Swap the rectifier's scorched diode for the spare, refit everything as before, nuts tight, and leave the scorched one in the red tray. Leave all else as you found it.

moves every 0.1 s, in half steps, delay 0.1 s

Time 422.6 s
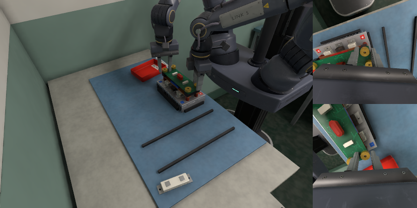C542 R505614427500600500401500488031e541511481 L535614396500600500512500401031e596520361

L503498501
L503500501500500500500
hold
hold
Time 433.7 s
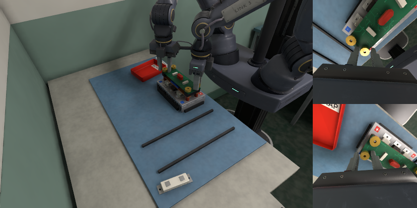C542 R505614427500600500582500443031e531516489 L535614396500600500558500582031e598512377

R502500499498612501500 L502500499501612502500
R501498502498610501500 L502498499498610501500
R503498501500612500500 L501498502498612501500
R503498501500612500500 L501500502500612500500
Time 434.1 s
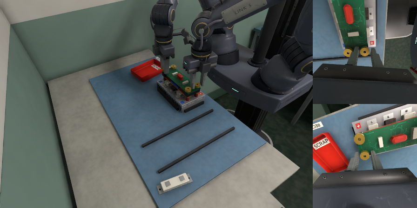C542 R505614427500600500511500401031e534514487 L535613396500600500599500511031e598514371

R502498499500612500500 L502500499500612500500
R502498499500612500500 L502500499500612500500
R503500501500612500500 L503498501500612500500
R503500501500612500500 L503498501500612500500
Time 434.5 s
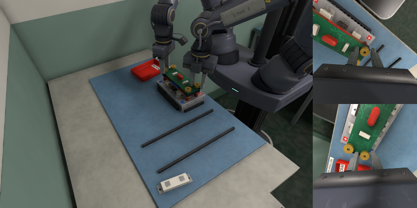C542 R505614427500600500432500426031e538512484 L535614396500600500574500432031e597517365

R503498501501608502500 L503500501500608500500
R500498500501598502469e509496490 L501500502500598500469
R502498499498562501500 L502498499500562500500
R503500501498524501500 L502498499501522502500
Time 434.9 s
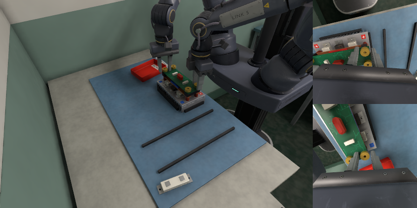C542 R505614427500600500401500485031e540511482 L535614395500600500514500401031e596520360

L503500501501506502500
hold
R503498501
hold
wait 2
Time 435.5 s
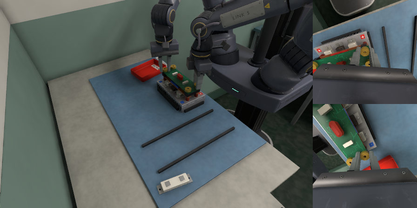C542 R505614427500600500401500488022e541511482 L535614396500600500512500401022e596520360

R503498501502452499500 L503500501500452500500
R503498501502406499500 L503500501500404500500
R503498501500390500500 L503500501500388500500
R501498502500390500500 L503500501500390500500
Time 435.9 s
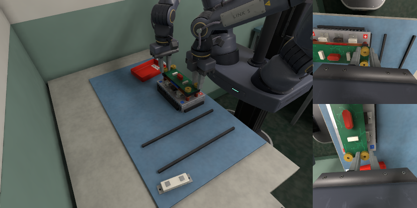C542 R505614427500600500416500445022e539512483 L535614396499600500555500417022e597519362

R501498502502390499500 L502500499500390500500
R501498502502390499500 L502500499500390500500
R500498500502388499500 L502500499500388500500
R500498500502390499500 L502500499502390499500
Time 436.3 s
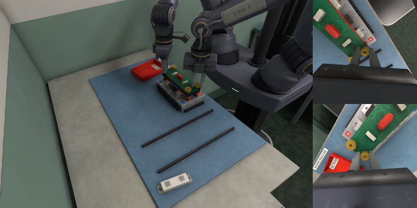C542 R505614427500600500496500400022e535514486 L535613396500600500600500496022e598515370

R500498500500390500500 L503500501502390499500
R500498500500390500500e478512515 L503500501500390500500
R500498500500388500500 L503500501500390500500
R502498499500388500500 L503500501500388500500
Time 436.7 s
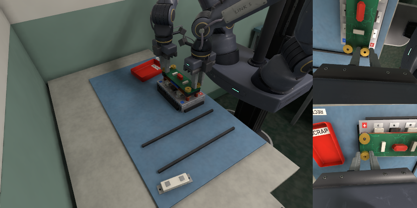C542 R505614427500600500563500423022e532515489 L535613396499600500577500564022e598513374

R502498499500388500500 L503500501500386500500
R502498499500388500500 L503500501502388499500
R502498499500390500500 L503500501502392499500
R502498499500390500500 L503500501500390500500e500492534
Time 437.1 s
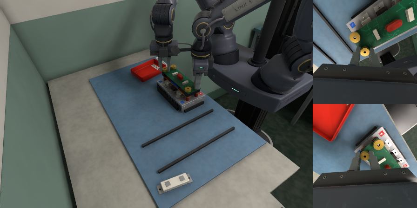C542 R505614427500600500600500508022e528518492 L535613396500600500492500600022e598510381

R502498499500390500500 L503500501500390500500
R502498499500388500500e477520513 L503500501500390500500
R502498499500388500500 L503500501500390500500
R502498499500390500500 L503500501501390502500
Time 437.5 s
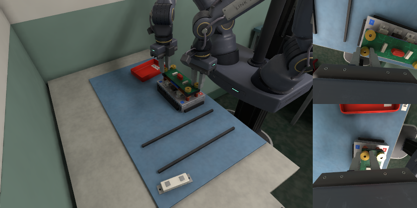C542 R505614427500600500560500580022e524522496 L535613396500600500420500560022e599509389

R502498499500392500500 L503500501501390502500
R502498499500390500500 L503500501500390500500
R502498499500388500500 L503500501500388500500
R503498501500390500500e475526512 L503500501501390502500
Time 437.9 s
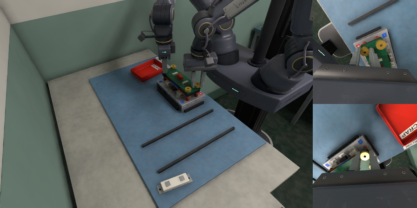C542 R505613427500600500480500598022e520526498 L535613396500600500402500480022e598508396

R503498501500390500500 L503500501501390502500
R503498501500398500510 L503500501500398500510
R503498501501436502509 L503500501500436500509
R503498501500482500500 L503500501500482500500
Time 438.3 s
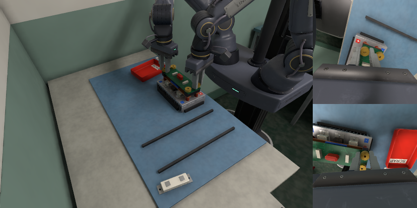C542 R505613427500600500422500563022e516530500 L535613396500600500438500422022e598508403

R503498501500542500500 L503500501500544500500
R503498501500590500500 L503500501500592500500
R502498499500610500500 L501498497501610502500
R502500499500610500500e516484485 L501498497501610502500
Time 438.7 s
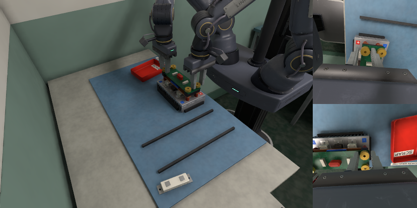C542 R505613427500600500465500594031e519526499 L535613396500600500406500465031e598508398

R502498499501612502500 L502498499500612500500
R503498501500612500500 L503498501500612500500
R502498499500610500500 L502498499500610500500
R502500499500610500500 L502500499500610500500
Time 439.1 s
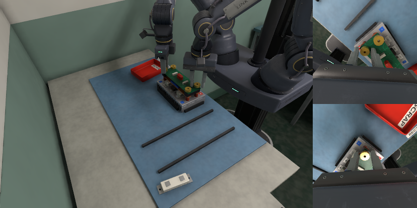C542 R505613427500600500548500587031e523522496 L535613396500600500413500549031e599509389

R502498499500610500500 L502500499500608500500
R503498501500610500500 L503498501500608500500
R503498501500612500500 L503498501500612500500
R503498501500608500500e511490489 L500498500498610501500
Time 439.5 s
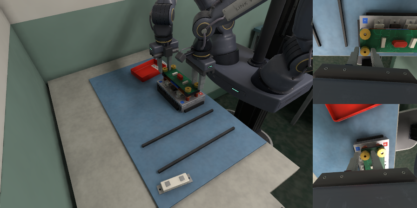C542 R505613427500600500597500522031e528519493 L535613396500600500477500597031e599510383

R503498501500610500500 L502500499498612501500
R503500501500612500500 L503500501500612500500
R502500499501612502500 L503498501500610500500
R502498499501612502500 L502498499500610500500
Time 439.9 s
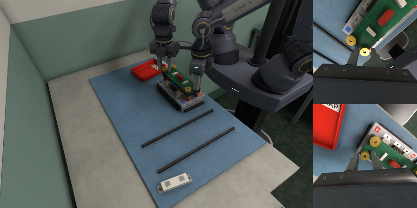C542 R505614427500600500581500442031e531516490 L535613396500600500558500581031e598512377

R502498499500610500500 L502500499500610500500
R503498501500610500500 L503500501500610500500
R503498501500612500500 L503498501500614500500
R503498501498612501500e512494491 L502498499500612500500
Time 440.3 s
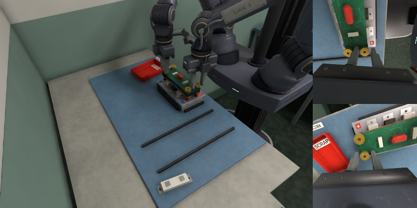C542 R505613427500600500511500401031e535514487 L535613396500600500599500511031e598514371

R500498500498612501500 L500500500500610500500
R500500500500610500500 L501500502500610500500
R502498499500608500500 L503498501500610500500
R504498500500610500500 L502498499500610500500
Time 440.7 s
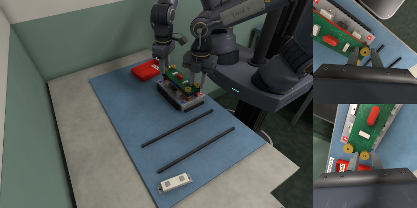C542 R505613427500600500433500426031e538512484 L535613396500600500574500432031e597517365

R503498501500610500500 L503500501501608502500
R501500502501600502469 L503500501501600502469
R501500502501562502500 L503500501500564500500
R503498501500524500500 L501498502500524500500
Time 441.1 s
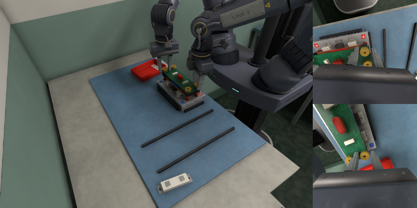C542 R505613427500600500401500485031e541511481 L535613396500600500514500401029e596520360

R503498501500506500500 L501498502500504500500
hold
hold
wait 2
R502498499500452500500 L500498500500454500500
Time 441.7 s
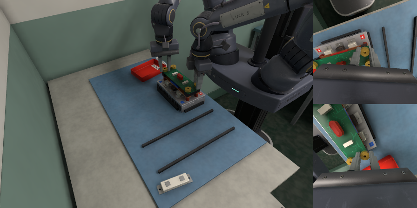C542 R505613427500600500401500488022e541511481 L535613396500600500512500401022e596520360

R502498499500406500500 L500498500500406500500
R502498499500390500500e479510519 L500498500500390500500
R502498499500390500500 L502498499500390500500
R503498501500388500500 L502498499500388500500
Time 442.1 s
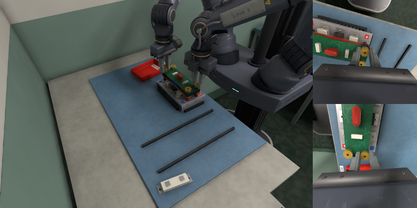C542 R505613427500600500437500423022e537512484 L535613396500600500577500436022e597517365

R503498501500388500500 L502498499500386500500
R502498499502390499500 L502498499500390500500
R502498499502388499500 L502498499500390500500
R502498499500388500500 L502498499500388500500
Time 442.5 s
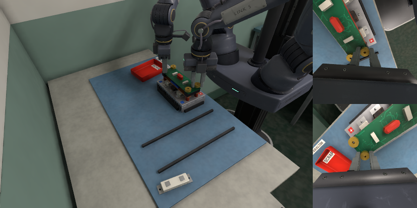C542 R505613427499600500516500401022e534514487 L535613396500600500599500516022e598514371

R502498499500388500500 L502498499500388500500
R502498499502390499500 L502498499500390500500
R502498499502392499500 L502498499500390500500e501488532
R502498499500388500500e478514515 L504498499500388500500
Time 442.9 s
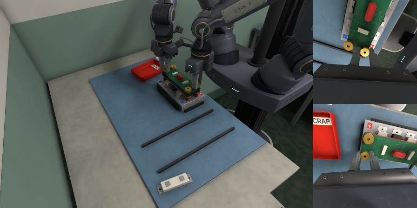C542 R505613427500600500585500447022e531516490 L535613396500600500553500585022e598512377

R502498499500390500500 L504498500500390500500
R502498499500388500500 L504498500502388499500
R502498499500390500500 L504498500502390499500
R502498499500388500500 L504498500500388500500
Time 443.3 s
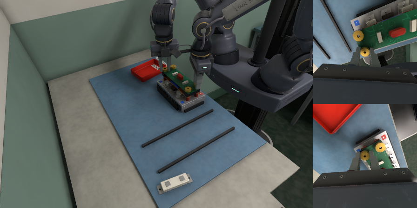C542 R505613427500600500596500528022e527519493 L535613396500600500472500596022e599510383

R502498499500388500500 L503498501500388500500
R502498499500390500500 L503498501500390500500
R502498499502390499500e475522514 L503498501501390502500
R502498499502390499500 L503498501501390502500
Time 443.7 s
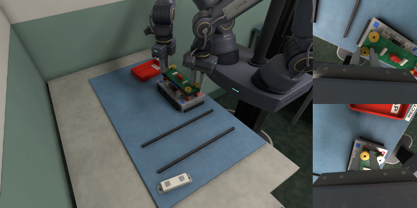C542 R505613427500600500542500591022e523523496 L535613395500600500409500542022e599509390

R502498499500390500500 L503498501500390500500
R502498499500390500500 L503498501501390502500
R502498499500390500500 L503498501501392502500
R502498499500390500500 L503498501500392500500
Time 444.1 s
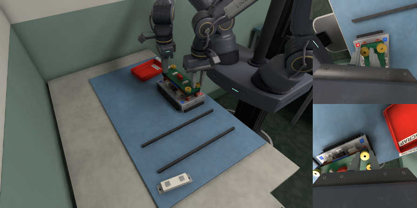C542 R505613427500600500460500592022e519527499 L535613395500600500408500460022e599508398

R503498501500398500510e475528512 L503498501500398500510
R503498501500434500509 L501498502501434502509
R503498501500484500500 L501498502500484500500
R502498499500544500500 L501498502500544500500
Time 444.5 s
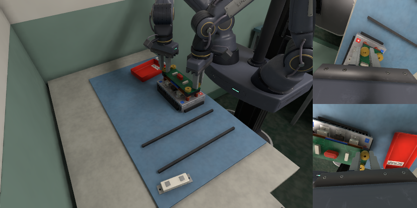C542 R505613427500600500422500563031e516530501 L535613396500600500438500422025e598508403

R502500499500594500500 L503498501500594500500
R502500499500614500500 L503500497500614500500
R503498501500612500500 L502500499500614500500
R503498501500616500500 L502498499501616502500
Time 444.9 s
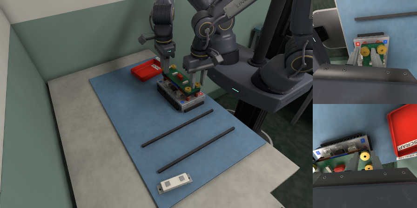C542 R505613427500600500488500599031e520525498 L535613396500600500401500488031e598508395

R503498501500616500500 L502498499500616500500
R502498499500614500500 L502498499500614500500
R502498499500616500500e514488486 L503498501500616500500
R502498499500614500500 L503500501500614500500
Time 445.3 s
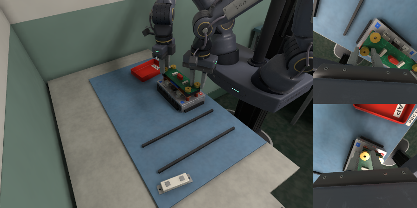C542 R505613427500600500569500572031e525521495 L535613396500600500428500569031e599509387

R503498501500614500500 L503500501500614500500
R503498501500614500500 L502498499500612500500
R503498501500612500500 L502498499500612500500
R503500501500614500500 L502498499500614500500
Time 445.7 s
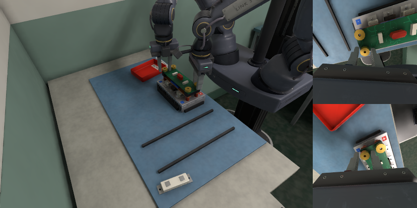C542 R505613427500600500600500494031e529518492 L535613396500600500506500600031e599511380

R502500499500614500500 L503500501500614500500
R502498499500614500500 L503500501500614500500
R501498502500616500500 L502500499500616500500
R503498501500614500500e511494489 L502498499500614500500
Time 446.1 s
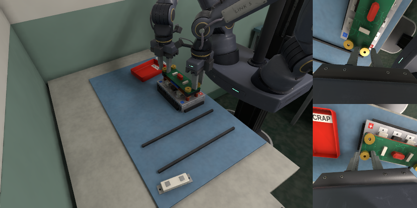C542 R505613427500600500559500419031e533515489 L535613396500600500581500559031e598513374

R502498499500602500469 L501498502500602500469
R500498500500566500500 L501498502501566502500
R503498501500526500500 L503500501501526502500
L503500501
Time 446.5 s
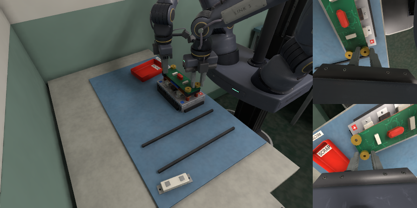C542 R505613427500600500512500401023e534514487 L535613396500600500599500512022e598514370

hold
hold
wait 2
R502500499500452500500 L503500501500452500500
R502500499500404500500 L503500501500404500500
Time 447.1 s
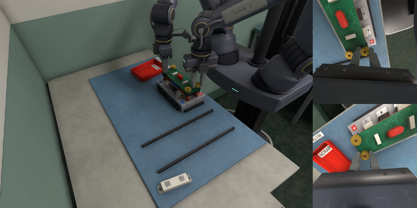C542 R505613427500600500517500401022e534514488 L535613396500600501599500517022e598514371

R503500501500388500500 L503500501500386500500
R503500501500386500500 L503500501500386500500
R503500501500384500500 L503500501500386500500
R503500501500386500500 L503500501500388500500e498490535
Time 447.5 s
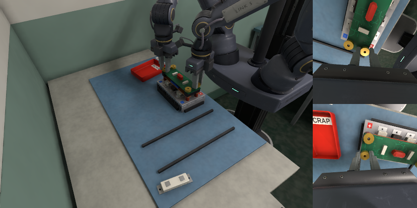C542 R505613427500600500585500448022e531516491 L535613396499600500552500585022e599511377

R503500501500384500500 L503500501500384500500
R503500501500386500500e475518514 L503500501500384500500
R503500501500386500500 L503500501502384499500
R503500501500386500500 L503500501502388499500
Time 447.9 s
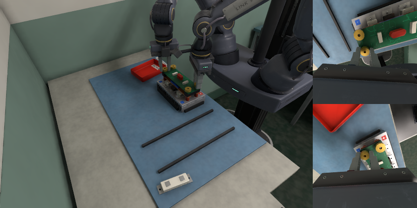C542 R505613427500600500595500532022e526520494 L535613396500600500467500595022e599509385

R502500499500384500500 L502500499500386500500
R502500499500384500500 L502500499500384500500
R502498499500388500500 L502498499500388500500
R502498499500388500500 L503498501500388500500
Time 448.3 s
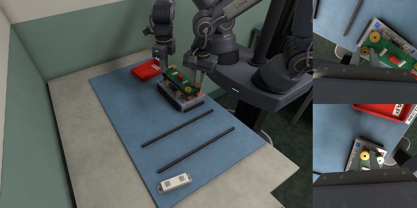C542 R505613427500600500536500593022e522523497 L535613396500600500407500536022e599508392

R503496501500386500500e475526514 L503496501501386502500
R502496499500386500500 L503496501500386500500
R502496499500386500500 L503494501500386500500
R503496501500392500500 L502496499501392502500
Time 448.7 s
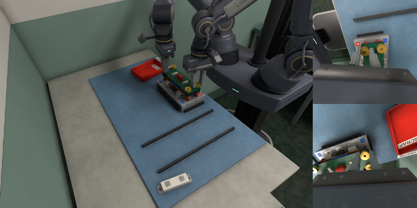C542 R505613427500600500451500587022e518528500 L535613396500600500413500451022e599508400

R501498502500436500500 L502498499501436502500
R502498499500476500500 L502498499500476500500
R502498499
hold
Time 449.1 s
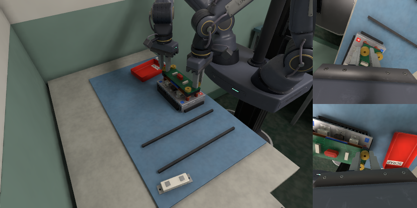C542 R505612427500600500421500561022e516530501 L535612396500600500439500421022e599508403

R503496501 L503496501
R502480499 L503480501
R500464500500506500500 L504464499500506500500
R494470500500530500500 L509470490500530500500
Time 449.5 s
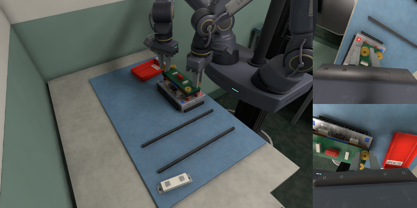C542 R505611427500600500421500561022e517529501 L535611396500600500439500421022e600508403

R485486499501558502500 L514484480500560500500
R476502498501580502500 L515500473500580500500
R472512500500592500500e498500488 L518510470500592500500
R471520502500596500500 L521516471500596500500
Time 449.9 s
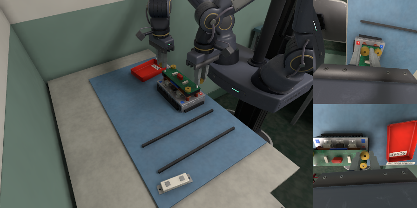C542 R501608427500600500459500591022e519527499 L538607391500600500409500459022e604506394

R471522502500598500500 L521520471500598500500
R472522500501596502500 L521522471500598500500
R472524500501596502500 L520522469500598500500
R472528500498596501500 L520524469500598500500
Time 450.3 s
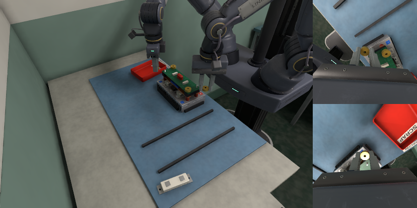C542 R494613427500600501531500595022e519526495 L542612384500600500405500532022e606507385

R470528501498598501500 L520526469500598500500
R471530502500600500500 L521530471500600500500
R473530502501596502500 L519532471498598501500
R470534501501598502500e485514478 L520538469498598501500
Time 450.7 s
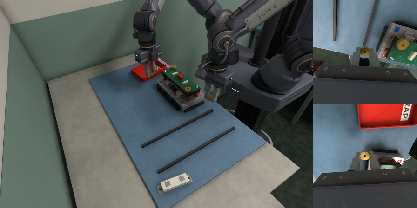C542 R487620427500600500588500548022e517527490 L546619377500600500453500588022e606509377

R472538500500594500500e483516477 L519542471500594500500
R475542501500582500500e486516475 L517548477500580500500
R481544501499566503500 L514552480500564500500
R492538501498538501500 L507544491500536500500
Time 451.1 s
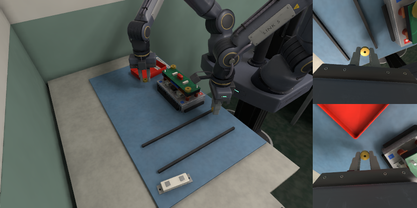C542 R481629427500600500599500484022e514531485 L549629371500600500517500599022e602513370

R498528501500512500500 L504530499
R501518502 L503518501
R503508501500500500510 L502508499501500502510
R503502501500500500509 L502502499501500502509
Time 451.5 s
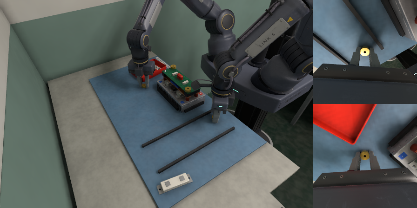C542 R480635427500600500596500473022e513533484 L550635371500600500526500596022e599515369

L503500501500500500500
hold
hold
hold
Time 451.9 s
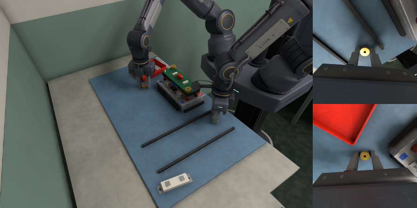C542 R480635427500600500596500473031e513533483 L550635371500600500527500596031e598515369

hold
hold
R503482501 L500484500
R504464500500504500500 L500464500500504500500
R513444501500526500500 L496440506500522500500
